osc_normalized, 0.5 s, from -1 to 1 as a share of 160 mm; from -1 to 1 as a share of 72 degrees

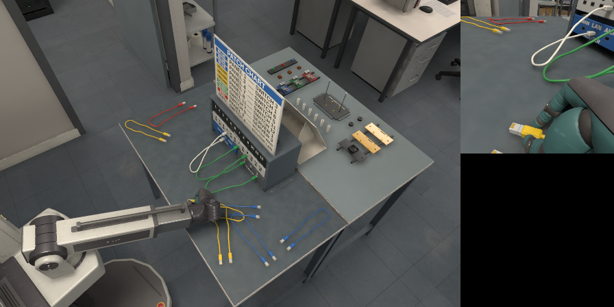R 582 -121 14, -28 44 -86, 85 52 -1, 0, tips 16 39 122, 16 63 122, 6 34 79, -8 29 71, -16 30 61. Base. Camera 138 -742 1400, 44 40 -80, 67 -74 0

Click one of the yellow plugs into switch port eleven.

[0.003, 0.000, 0.161, 0.000, 0.000, 0.000, 1.00, 0.002, -0.004, 0.002, -0.004, 0.016, 0.007, 0.000, -0.009, -0.036, 0.001, -0.005, -0.028, -0.004, 0.006, -0.015, 0.000, 0.000, 0.000]
